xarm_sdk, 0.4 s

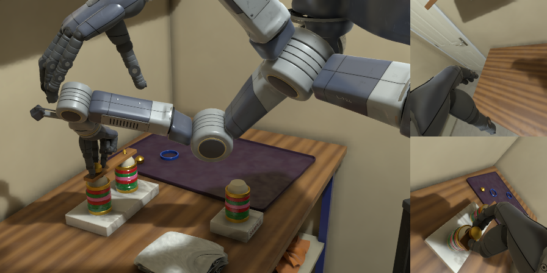R 494 -510 155, -1 0 -100, -44 -90 0, 27, tips 17 26 125, 25 68 126, 6 68 125, -10 42 56, -22 42 51. L 513 -38 508, 0 0 -100, -100 0 0, 96, tips 15 12 123, 21 -106 124, 4 -106 125, -13 -107 122, -28 -104 102. Base. Camera 571 643 721, -27 -88 -40, -95 30 -1
right.set_servo_cartesian([493.8, -510.0, 155.4, 179.9, 0.4, -26.2])
right.set_gripper_position(243)
right.move_thumb(17.2, 25.6, 124.5)
right.move_index(25.0, 67.7, 126.0)
right.move_middle(5.9, 68.3, 125.0)
right.move_ring(-10.0, 42.2, 56.2)
right.move_little(-21.9, 41.8, 50.6)
left.set_servo_cartesian([513.2, -38.3, 508.1, 179.8, 0.1, -90.0])
left.set_gripper_position(850)
left.move_thumb(15.1, 12.0, 123.1)
left.move_index(21.1, -105.7, 124.2)
left.move_middle(4.0, -106.2, 125.3)
left.move_ring(-12.5, -106.9, 121.5)
left.move_little(-28.1, -104.4, 102.2)
base.move(0.0, 0.0, 0.0)

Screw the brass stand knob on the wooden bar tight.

right.set_servo_cartesian([493.6, -510.1, 155.0, 180.3, 0.2, 22.5])
right.set_gripper_position(256)
right.move_thumb(16.2, 24.3, 124.5)
right.move_index(24.0, 69.2, 125.0)
right.move_middle(5.9, 67.7, 125.1)
right.move_ring(-10.0, 40.1, 60.8)
right.move_little(-20.9, 39.2, 54.7)
left.set_servo_cartesian([512.5, -39.1, 508.6, 179.9, 0.1, -90.0])
base.move(0.1, -0.1, 0.0)
